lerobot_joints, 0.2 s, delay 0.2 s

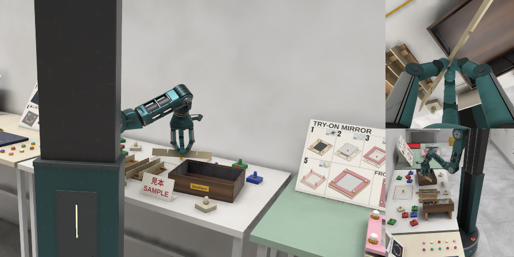R joints 68 2 115 37 -97 116, 266 -287 123, 1 -9 -100, -99 -10 0, 0, tips 0 -10 153, 6 4 152, -6 4 152. Torso joints 823. Base. Camera -1104 -286 538, 97 -3 -23, -1 -100 6
{"j1.pos": 67.6, "j2.pos": 1.8, "j3.pos": 114.6, "j4.pos": 37.1, "j5.pos": -96.5, "j6.pos": 115.6, "grip.pos": 0, "thumb_x.pos": 0.0, "thumb_y.pos": -10.2, "thumb_z.pos": 152.5, "index_x.pos": 6.4, "index_y.pos": 3.7, "index_z.pos": 151.9, "middle_x.pos": -6.2, "middle_y.pos": 3.6, "middle_z.pos": 151.8, "t1.pos": 823.1, "forward.pos": 0.0, "left.pos": 0.0, "turn_left.pos": 0.0}

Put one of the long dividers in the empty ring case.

{"j1.pos": 74.4, "j2.pos": 8.0, "j3.pos": 107.1, "j4.pos": 33.4, "j5.pos": -90.5, "j6.pos": 122.2, "grip.pos": 3, "thumb_x.pos": 0.0, "thumb_y.pos": 7.6, "thumb_z.pos": 142.6, "index_x.pos": -8.6, "index_y.pos": -10.3, "index_z.pos": 139.9, "middle_x.pos": 7.8, "middle_y.pos": -9.4, "middle_z.pos": 140.8, "t1.pos": 823.1, "forward.pos": 0.0, "left.pos": 0.0, "turn_left.pos": 0.0}
